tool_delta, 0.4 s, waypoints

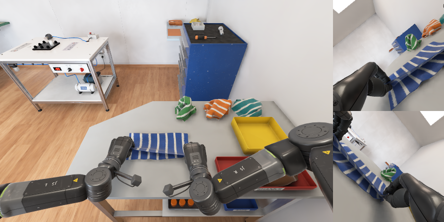R 93 541 331, 9 81 58, -14 -57 81, 0, tips 14 45 123, 23 52 126, 4 47 125, -13 47 122, -28 49 109. L -148 545 358, 9 83 55, -13 56 -82, 0, tips 12 -43 124, 18 -51 126, 4 -51 126, -13 -47 122, -27 -49 110. Base. Head 0 40. Camera 574, 0 68 73, 100 0 0

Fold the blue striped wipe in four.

R499499501t504518492i497485494m500496497r500500500l500501500 L500501499500500500500t506479492i501514494m501506497r500500500l500500500
